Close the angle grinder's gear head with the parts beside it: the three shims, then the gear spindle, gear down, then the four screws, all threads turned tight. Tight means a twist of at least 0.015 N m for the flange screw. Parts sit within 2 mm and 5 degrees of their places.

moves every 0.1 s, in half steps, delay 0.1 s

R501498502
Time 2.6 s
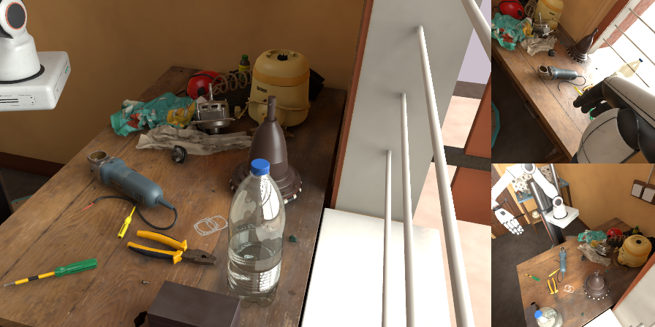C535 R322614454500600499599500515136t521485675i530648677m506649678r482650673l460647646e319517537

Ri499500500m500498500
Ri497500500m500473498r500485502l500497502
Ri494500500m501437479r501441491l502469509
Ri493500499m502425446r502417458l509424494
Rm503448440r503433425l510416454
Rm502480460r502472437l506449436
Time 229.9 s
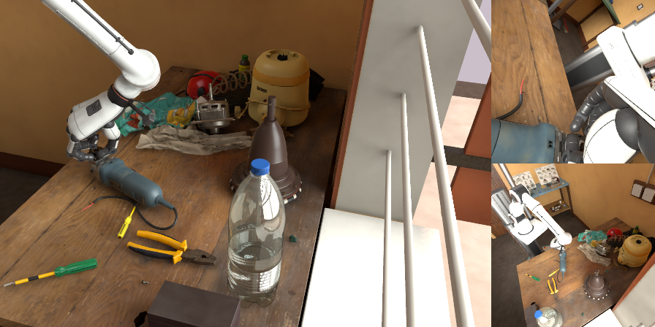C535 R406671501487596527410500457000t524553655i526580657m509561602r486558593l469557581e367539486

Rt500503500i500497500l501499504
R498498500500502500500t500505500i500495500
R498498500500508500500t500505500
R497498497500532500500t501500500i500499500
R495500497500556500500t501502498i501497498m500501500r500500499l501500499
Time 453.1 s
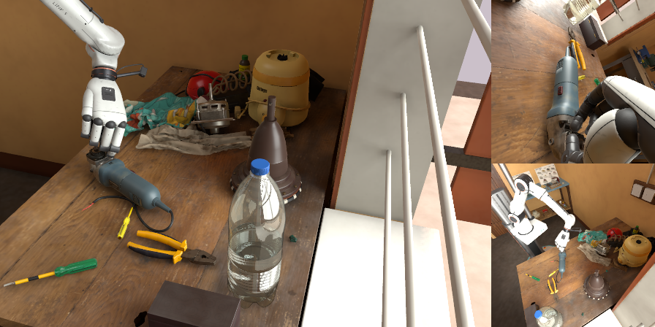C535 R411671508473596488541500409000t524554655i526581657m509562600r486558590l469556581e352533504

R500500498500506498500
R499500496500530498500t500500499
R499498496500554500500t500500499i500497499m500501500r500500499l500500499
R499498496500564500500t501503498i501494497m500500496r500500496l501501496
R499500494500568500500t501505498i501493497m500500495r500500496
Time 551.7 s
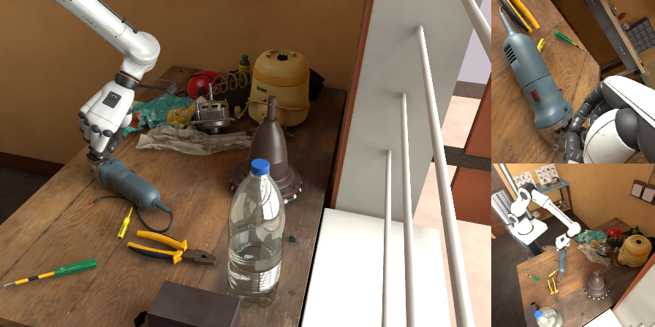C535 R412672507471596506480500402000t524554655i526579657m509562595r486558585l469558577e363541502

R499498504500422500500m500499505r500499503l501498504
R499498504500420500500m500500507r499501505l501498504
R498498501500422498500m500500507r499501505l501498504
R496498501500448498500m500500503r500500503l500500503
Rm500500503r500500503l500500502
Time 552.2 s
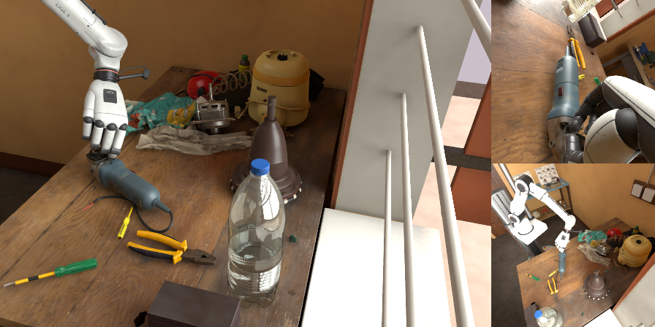C535 R411672507473596487544500410000t524553655i526580657m509561604r486558591l470555583e352532504

Rr500500502l500500502
Rr500499502
Rt500502500i500497500
Rt500505500i500494500
R501498496500506500500t500505500
R501498496500534500500t500504500i500499499
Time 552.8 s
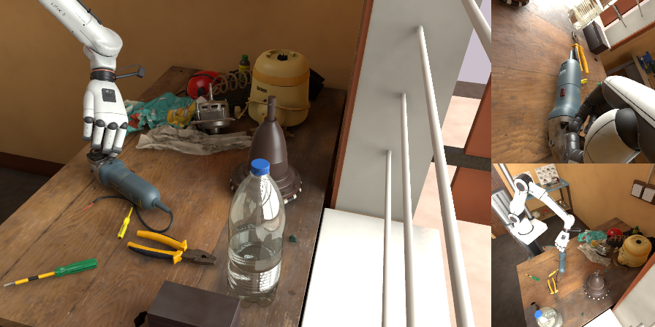C535 R412672507474596487544500410000t524556655i526577658m509561605r486557594l470555585e352532504

R499500496500562498500t501502498i501497497m499500499
R499500496500576500500t501504497i501495497m500500496r500501497l501501497
R497500493500578500500t501505496i501493496m500499495r500500496l501501496
R497500493500582500500i501494497m500500495r500500496
R497498495501576502500t501507496i501494497m500500495r500500496l501501496
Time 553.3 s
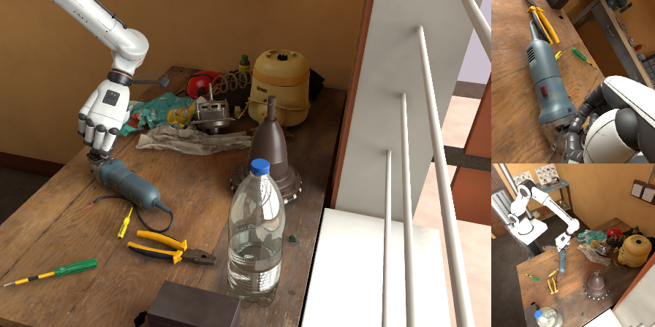C535 R411672507473596506477499403000t524555655i526577657m509561600r486557590l470556581e363541502

R499498498501550502500m500500496r500500496
Rm500500496r500501496l501501497
Rm500500496r500501496l500501497
Rt501506497i501495498m500500496r499501496l500501497
Rt501504498i501497499
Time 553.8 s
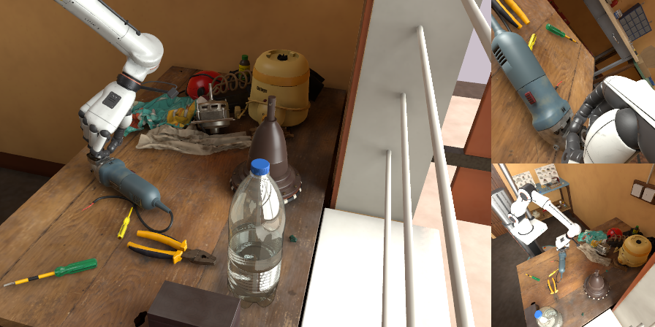C535 R412672507474596512457499410000t524555655i526577657m509562593r486558583l470558575e366543499

Rt500502499i500499499m500500501r500500501l500500501
R499500498500494500500t500499500i500501500m500500503r501500502
R499500498500468500500
R500498500500438500500t500497500i500502500r500500501
R499496504500424498500t500498500i499503500m500500501r500500502l501499501
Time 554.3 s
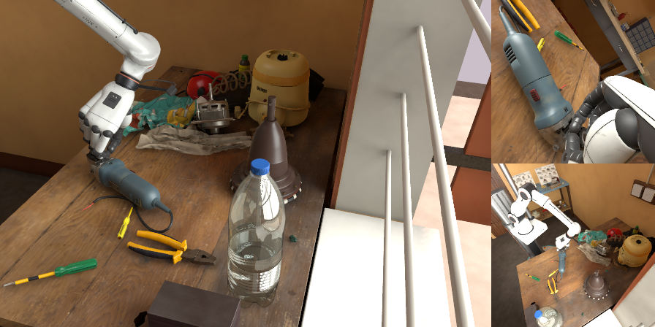C535 R412672507471596506479500402000t524554655i526578657m509561595r487558585l469558576e363541502

R499498504500420498500t500499500m500500503r499499503l500499502
R498498501500420500500m500498505r499501505l500499502
R498498501500422500500m500498505r499501505l500499502
R498498501500448498500m500500503r500500503l500500502
Rm499501503r500500503l500500502
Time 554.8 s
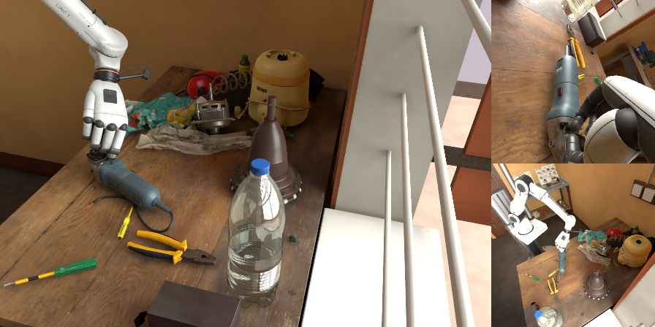C535 R411672507473596487544500410000t524553655i526581657m510560601r486558591l469556580e352532504

Rr500499502l500500502
Rm500501503r500499502l501500502
Rt500503500i500497500m500502503l501499504
R499498498500502500500t500505500i501494500r500500501l501499503
R499498498500508500500t500505500
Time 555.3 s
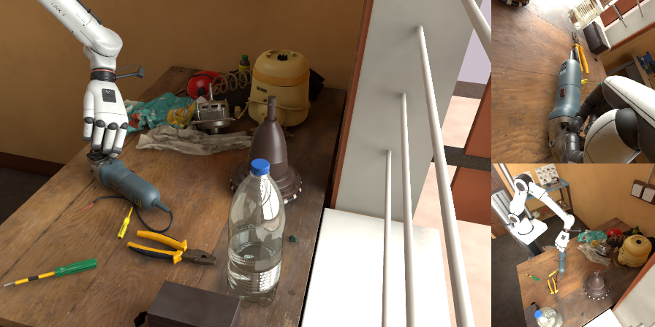C535 R412672507474596487545500411000t524556655i526578658m509562605r486557594l470555584e352532504

R499498498500532500500t500500499i500498499
R499500496500560500500t500502498i500497497r500500499l500500499
R499500496500574500500t501504497i501495496m500500496r500500496l500501497
R499500494500580500500t501506497i501494497l501501496
R497500493500580500500m500500495r500500496l501501496
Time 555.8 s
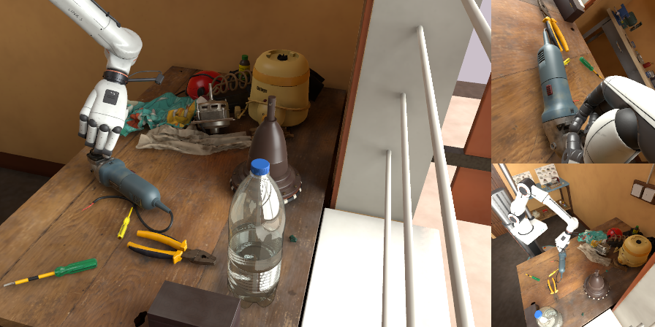C535 R411672507472596502492499400000t524556654i526577657m509562602r486557591l470556582e361539503

R497498495500576500500m500500495r500500496l501501497
R499500496501550502500r500500496l501501497
R499500498m500500496r500501496l500501497
Rm500500496r500501496l500501497
hold
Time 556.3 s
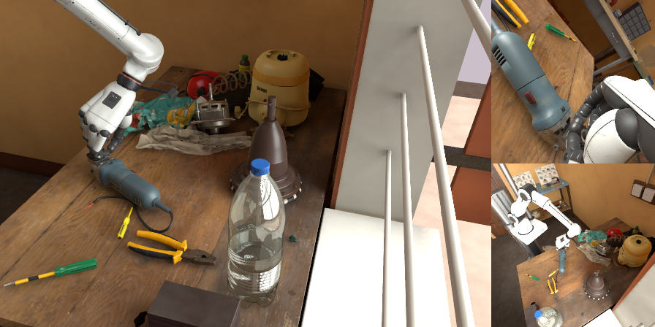C535 R412672507474596512456499410000t524556655i526577657m509562595r486558584l470558576e366543499

Rt501505498i501496498m500500497r500500497l500500498
R499500498500498500500t500502499i500498499m500500501r499500500l501500500
R499500498500492500500t500499500i500501500m500500502r500500502l500500501
R499500498500468498500l500500502
R500498500500438498500t500498500i500502500
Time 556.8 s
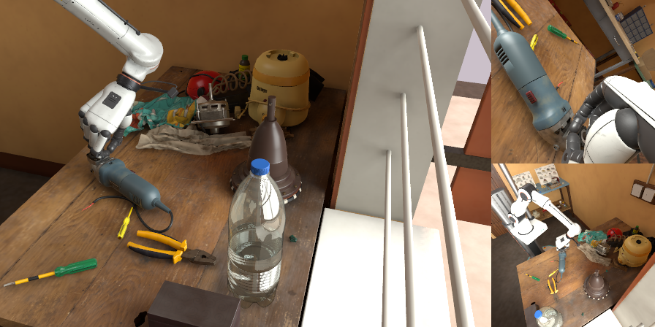C535 R412672507472596509467500406000t524555655i526578657m509562595r486558585l469558576e365542500

R499496504500424500500i499503500m500500502r500500501l500499501
R499498504500420500500m500500503r500500503l500499502
R500498502500420500500t501500500i500501500m500500503r500498504
R498496501500422498500m500500503r500498504l500500502
R498496501500450498500m499500503r500500503l500500502
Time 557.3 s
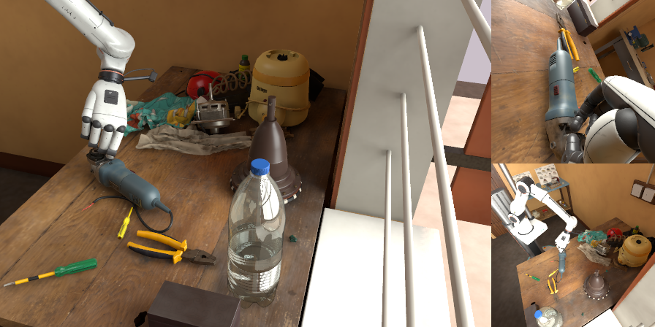C535 R412672507472595489539501408000t524554655i526581657m509562598r486556589l469557579e353533504

R498498501m499500503r500500503l500500502
Rm500500503l500500502
Rm500500503r499500502l500500502
Rt500502500i500497500m500500504r499501502l501498504
Rt500505500i501494500
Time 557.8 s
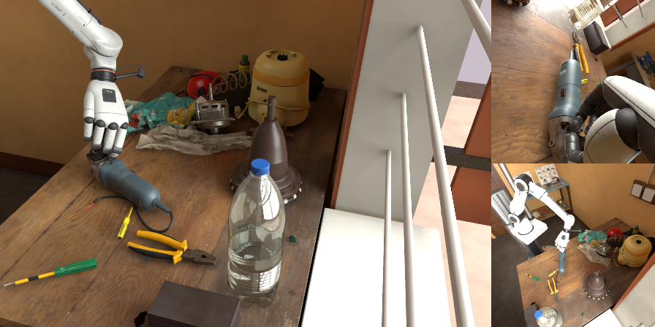C535 R412672507474596487545500411000t524554655i526580657m509561603r486556593l469556583e352532504

R499498496500508500500l501499502
R499498496500534500500t500504500i500499499
R499500496500562498500t500501498i500497497l501500499
R499500496500576500500t501503497i501495497m500500496r500501496l501501497
R499500494500580500500t501505496i501493496r500500496l501501496
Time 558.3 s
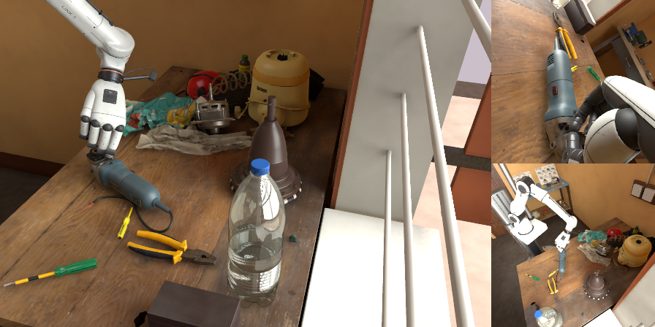C535 R411672507472596498507500400000t524556655i526577657m509562604r486557593l470556583e359537504

R499498496500580500500m500500495r500500496l501501496
R497498495500576502500i501494497m500500495r500500496l501501496
R497498495501548502500r500501496
Rm500500496r500501496l500501497
R499498498502502500500m500500496r500501496l500500497
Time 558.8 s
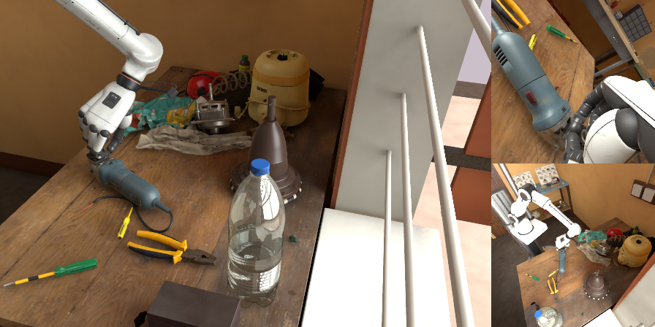C535 R411672507474596512456499410000t524555655i527577657m509562596r486558586l470558577e366543499

Rt501506497i501495497m500500496r500501496l500501497
Rt500504498i500497498
R500498500500498500500t500501499i500499499m500500501r500500501l500500501
R500498500500494500500t500499500i500501500m500500503r500499503
R500498500500468500500t500498500i500501500
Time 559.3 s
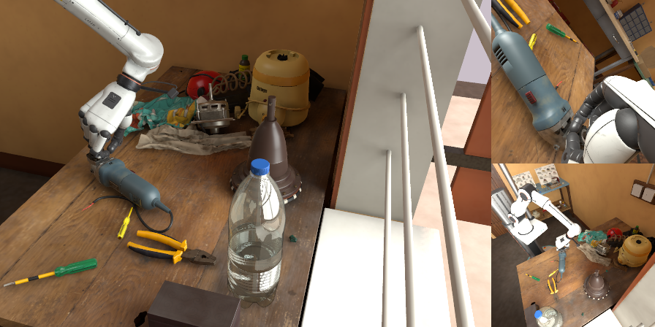C535 R412672507473596512458499409000t524555654i526577657m509562594r486558584l469558576e366543500

R500498500500438500500t500497500i500502500m500500501r500500501
R498498501500424498500t500499500i500503500m500500502r500500502l501499502
R498498501500420498500i500502500m500499504r500500503l500499502
R497498503500418500500m500498505r500498504l500499502
R499498504500424500500m500499505r500499504l500500502
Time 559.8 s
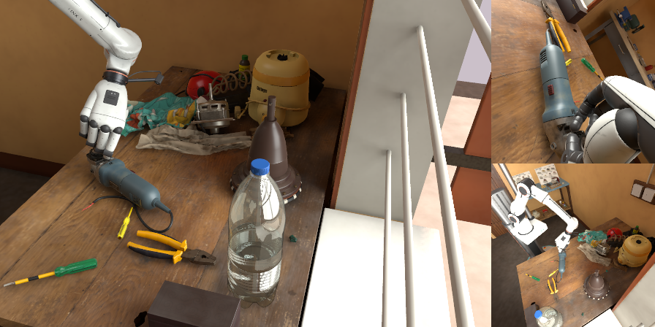C535 R412672507471595493524500403000t524553654i526581657m509560599r486557588l469557578e356535504

R498498501500450498500l500500502
R498498500499482498500m500501503r500500503l500500502
Rl500500502
Rm500501502r500501502l500500502
Rt500502500i500497500m499501502r499501502l501499504
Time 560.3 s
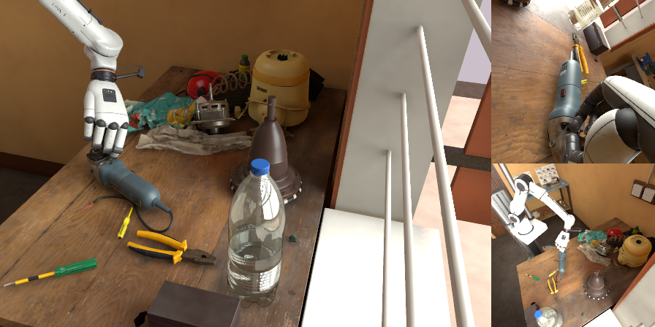C535 R412672507474596486546499411000t524554654i526581657m509561604r486556592l469557582e352533504

R497498497502502499500t500505500i500495500
R497498497502508499500i500494499m500501501
R499498496500534500500t500504500i500499499
R499498494500562500500t500501499i500497498r500500499
R499500494500576500500t501503497i501495497m500500497r500501496l501500497
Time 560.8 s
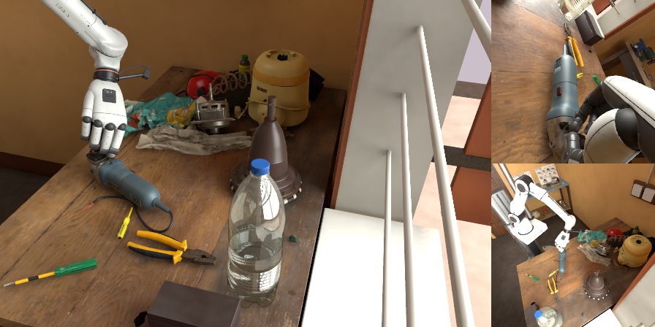C535 R411672507472596494522500402000t524557655i526578657m509562605r486557594l470556585e356535504

R499500494500578502500t501505496i501493496m500499495r500500496
R499500496500580502500i501494497r500500496l501501496
R497498495500578500500m500500495r500500496l501501496
R497498495502548500500m500500495r500500496
R499498498502518500500m500500496r500501496l500501497
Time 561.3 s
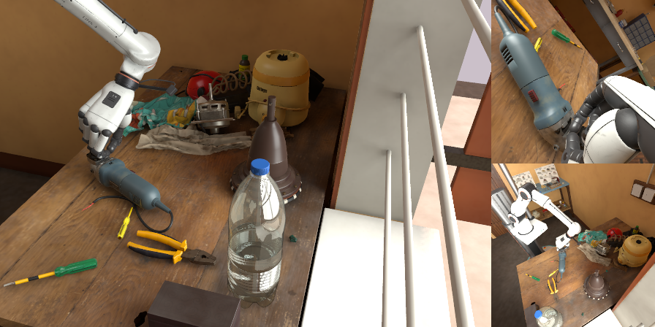C535 R411672507474596512457499410000t524555655i526577657m509561597r486557587l470557579e366543499

Rm500500496r500501496l500501497
Rm500500496r500501496l500501497
Rt501505498i501495498
Rt500502499i500498499m500500501r500500501l500500501
R499498498500494500500t500499500i500501500m500500503r500500502
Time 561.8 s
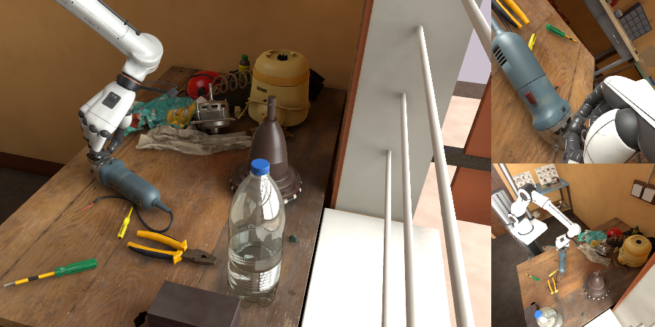C535 R412672507474596512456500410000t525555655i526577657m509561593r486558583l469558575e366543499

R498500500500466500500i500502500
R500498500500438500500t500498500i500502500r500500501
R500498502500424500500i500502500m500500502r500500502l501499502
R500498502500420500500m500500503r500500503l501498504
R497498503500418500500m500500503l501498505
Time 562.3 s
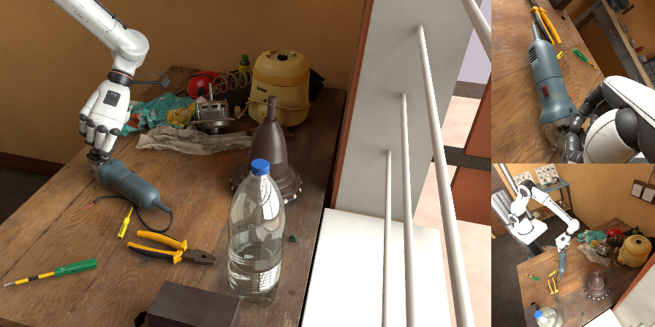C535 R412672507471596497510500400000t524554655i526580657m510561597r486557587l470557579e359537504

R497498503500424498500m499500503r500500503l501498504
R498498501500450498500m499500503r500500503l500500503
Rm500500503r500500503l500500502
Rm500500503r500500503l500500502
Rm500500503r500500503
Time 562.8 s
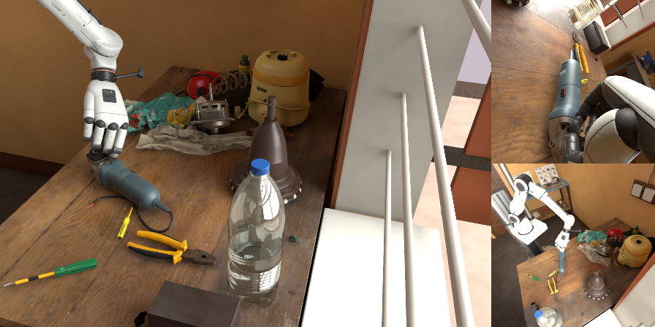C535 R412672507474596487545500411000t524553655i526580657m509561602r486557592l470555584e352532504

Rt500502500i500497500m500501504
Rt500505500i500495500
R499498498500506500500i500495500
R499498498500532500500t500504500i500496500
R499500496500562500500t501501498i501497497m500500499r500500499l500500499
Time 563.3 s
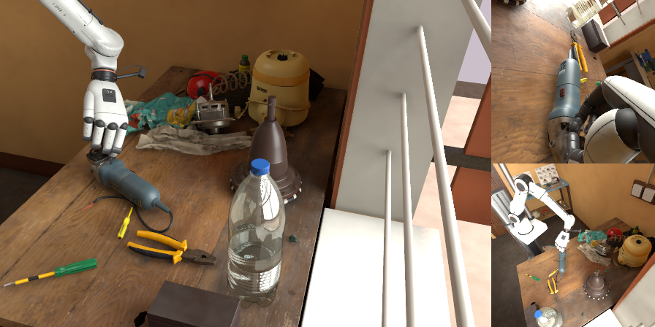C535 R412672507473596490535500406000t524556656i526578658m509562605r486557594l470555585e354534504

R497500493500576500500t500503497i501495496m500500496r500500496l500501497
R497500493500580500500t501505496i502493495m500499495l501501496
R497498495500580500500i501494497m500500495r500500496l501501496
R497498495501576502500m500500495r499500496l501501496
R499498498501550502500m500500496r499500496
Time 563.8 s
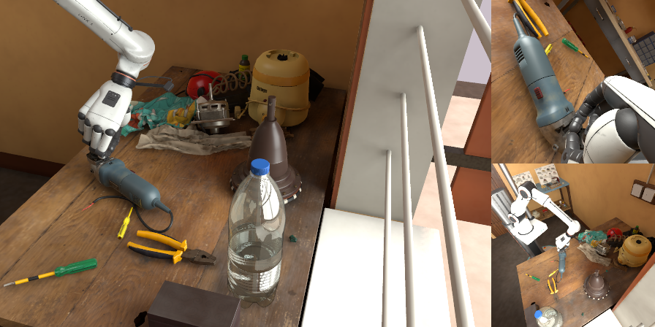C535 R411672507473596510464499407000t525555655i526577657m509562598r486557588l470557579e365542500

Rt500506497m500500496r500501496l500501497
Rm500500496r500501496l500501497
Rm500500496r500501496l500501497
Rt500505498i501495498m500500497
Rt500502499i500498499m500500501r500500501l500500501
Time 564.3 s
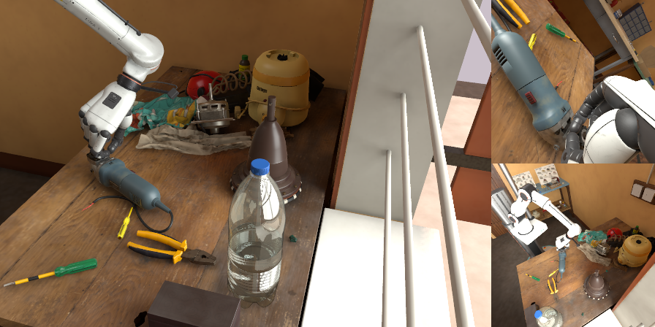C535 R412672507473596512457499410000t525555655i526577657m510561592r486558582l469558575e366543499

R497498497500494498500t500499500i500501500m500500503r500500502
R498500500500468500500
R500498500500438500500t500497500i500502500r500500501
R500498502500424500500t500498500i500503500m500500503r500499503l500499502
R500498502500420500500t500499500r500498504
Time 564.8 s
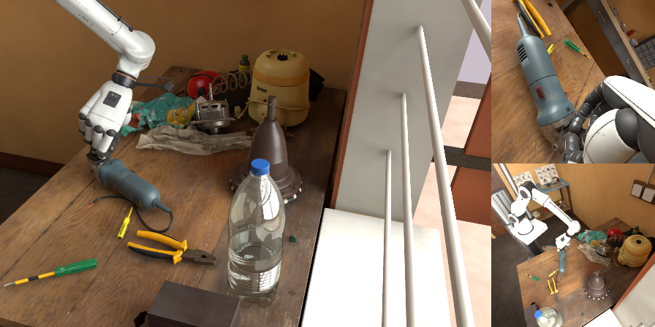C535 R411672507471596502494500400000t525553655i526579657m510561596r486558585l469558577e361539503

R497498503500418498500m500500503r500498504l500500502
R497498503500422498500m499500503r500500503l500500502
R498498501500450498500m499500503r500500503l500500502
Rm500500503r500500503l500500502
Rm500500503r500500503l501500502
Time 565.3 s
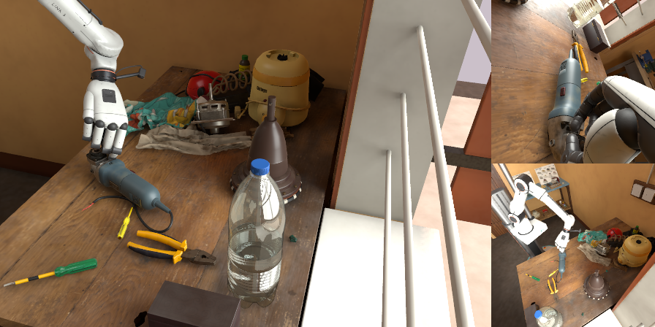C535 R411672507474596487545500411000t525553655i526581657m509561600r486556591l469557580e352532504

R499498498498500500500m500500503l501500502
Rm500500503r500501502
Rm500501503l500499502
Rt500502500i500497500l501498503
Rt500505500i500495500
R499498498500506498500i500494500
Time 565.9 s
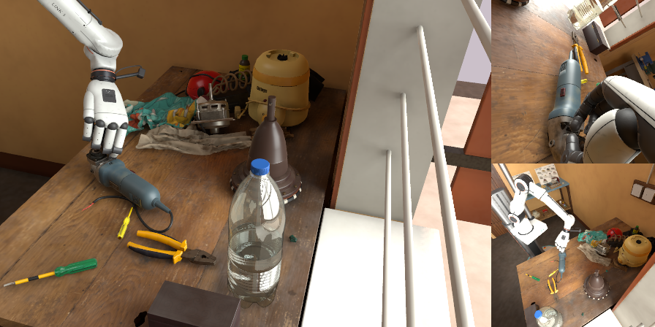C535 R411672507474596486545499411000t525554655i526579657m509562605r486557594l470556584e352532504

R499498498500534498500t500504500
R499500496500562500500t500501499i500498498
R499500494502574500500t500503497i501495496m500500497r500500497l500500497
R497500493502580500500t501505496i502493495m500499495r500500496l501500496
R497500495500580502500i501494497r500500496
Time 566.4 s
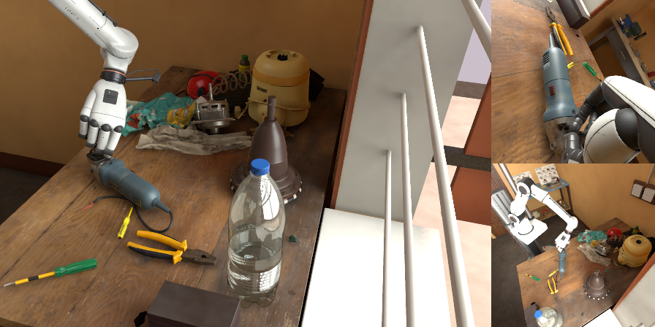C535 R411672507472596500500500400000t524555655i526577657m509562603r486557592l470556583e361539503

R499498496500578502500t501507497m500500495r500500496l501501496
R499498498502550500500m500500495r500500496
Rm500500496r499500496l501501497
Rm500500496r499501496l500501497
Rm500500496r500501496l500501497
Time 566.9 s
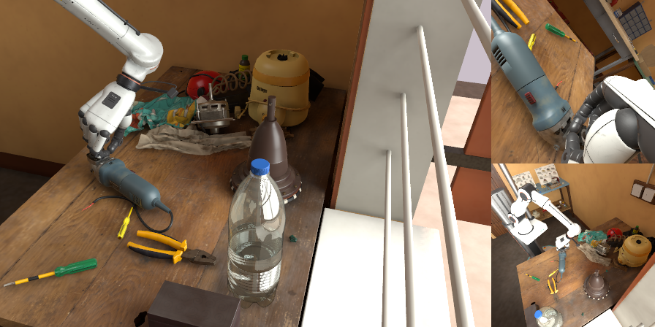C535 R412672507474596512456500410000t525556655i526577657m509561596r486557586l470557577e366543499

Rt500505497i501495497
R499500498500498500500t500502499i500498499m500500501r500500501l501499501
R499500498500492500500t500499500i500501500m500500503r500499503
R498498500500468500500t500499500
R500498500500440500500t500498500i500502500l500500501
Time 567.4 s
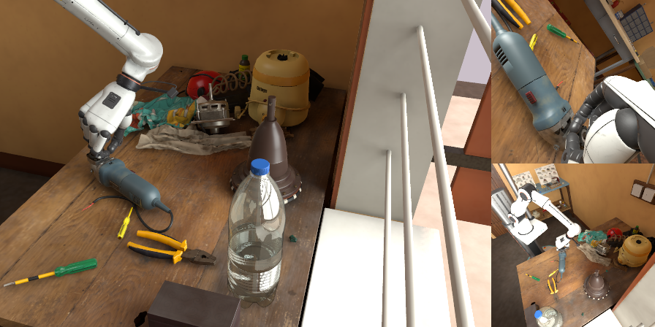C535 R412672507473596511461500408000t525555655i526577657m509561595r487557585l470557577e365542500

R500498502500424500500t500498500i499503500m500500502r499500501l500500502
R499498504500420500500i500502500m500500503r500500503
R497498503500420498500m500500503l501498504
R498498501500422498500m500500503r500500503l501498504
R498498501500450498500m499500503r499500503
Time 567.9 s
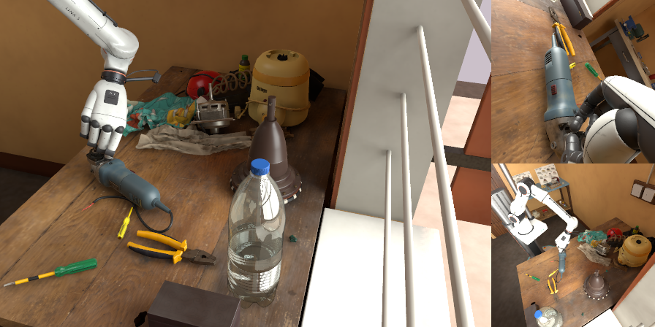C535 R412672507472596491531501405000t524553655i526580657m509561598r487556589l470555580e354533504

R498496500499482498500m499500503r499500503l500500502
Rm500500503r500500503l500501502
R498498500500500500500m500500503r500501502
Rm500500503r500501502
R499500498m500501503l500500501
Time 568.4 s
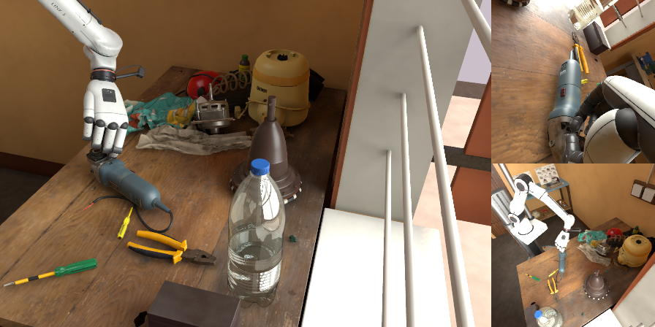C535 R412672507474596487546500411000t524553655i526580657m509561604r486557593l470555584e352532504

Rt500503500i500497500
R499498498500502498500t500505500i500494500
R499498498500508498500t500505500
R499498496500532500500t500500499i500499499
R499500494500560500500t500501498i501496497m500500499r500500499l501500499
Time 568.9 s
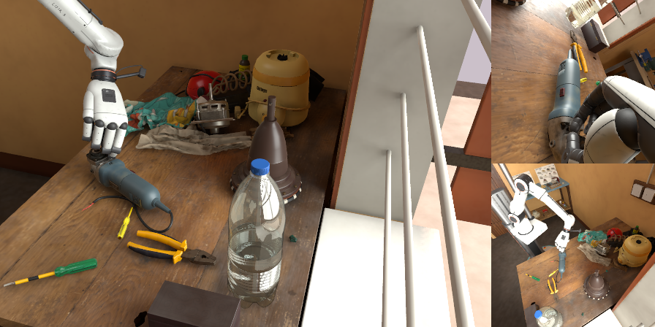C535 R412672507473596489535500406000t524556655i526577658m509562605r486557594l469555585e354534504

R499500496500576500500t500504497i501495496m500500496r500500496l501501496
R497498495500580500500t501506497i501494496m500499495
R497498495501580502500i501494497m500500495r500500496l501501496
R497498495501576502500m500500495r500500496l501501496
R499498498502550500500m500500496r500500496
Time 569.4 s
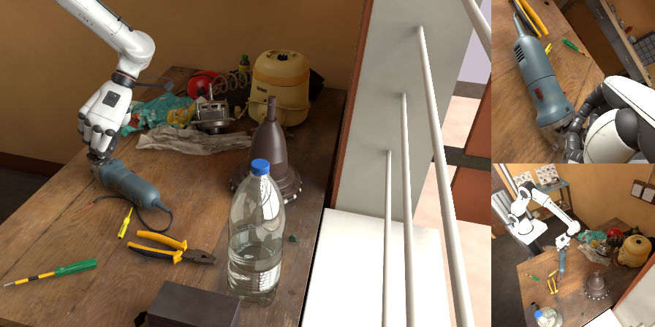C535 R411672507473596510463499407000t525556654i526577657m509562598r486557588l470557579e365542500

Rm500500496r500501496l500501497
Rm500500496r500501496l500501497
Rm500500496r500501496l500501497
Rt501505498i501495498
R499500498500498500500t500502499i500498499m500500501r500500501l500500501
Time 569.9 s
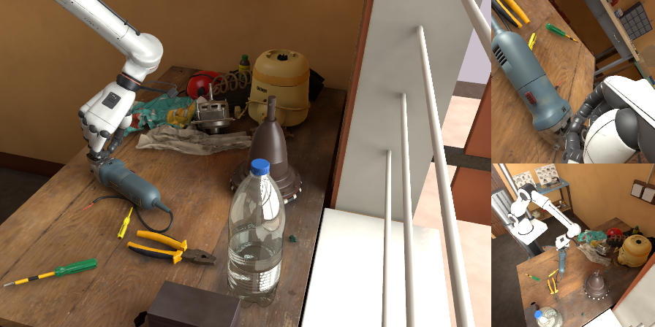C535 R412672507474596513456500410000t525556655i526577657m510561592r486558582l470558574e366543499

R498500500500492500500t500499500i500501500m500500503r500500503
R498500500500468500500i500502500
R498498500500438500500t500498500i500503500r500500501
R498498501500424500500
R499498504500420500500i500502500m500500502r500500501l500499502
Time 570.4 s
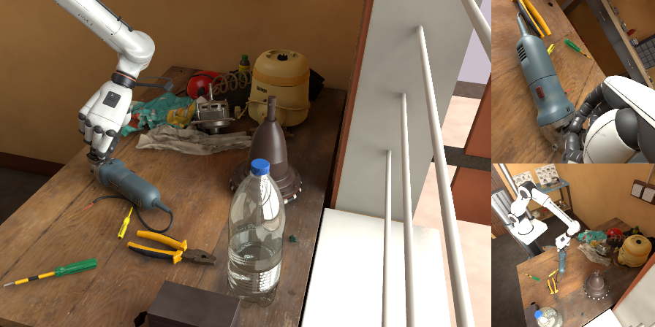C535 R411672507471596502495500400000t525554655i526580657m510561595r486558585l469558576e361539503

R500498502499422498500m500500503r500500503l501498504
R498498501499424498500m499501505l501498505
R498498501500450498500m499502505r499500503l501499505
R498496500500482498500m499501505r499500503l500500503
Ri500499499m500500503r500500503l500500503
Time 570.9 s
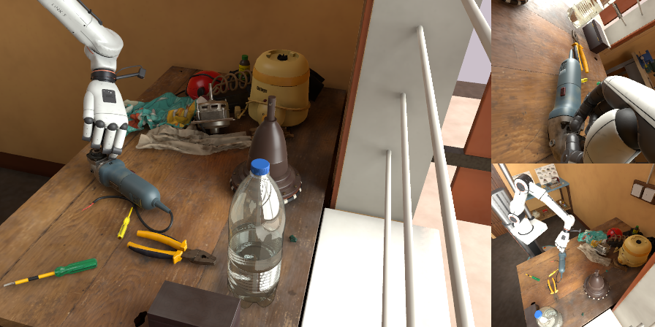C535 R412672507474596487546500411000t525553655i526581657m509563602r486558590l470556583e352532504

Rm500500502r500500503
Rm500500502r500500503
Rt500502500i500498500m500500502
R499500498500502500500t500505500i500495500
R499500498500508500500m500500501
R499498498500532500500t500504500i500495500
